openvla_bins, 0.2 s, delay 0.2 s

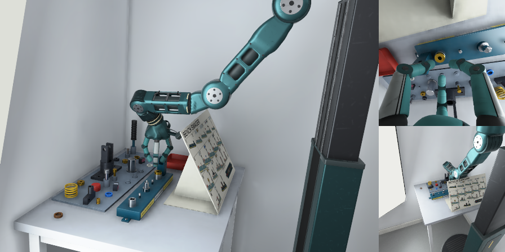R -124 128 1294, -8 95 31, -85 10 -52, 34, tips 0 -25 152, 22 13 153, -22 13 152. Base. Camera 563, 8 -97 -25

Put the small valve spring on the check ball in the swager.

128 128 128 128 128 128 59 128 128 128 128 128 128 128 128 128 153 128 128
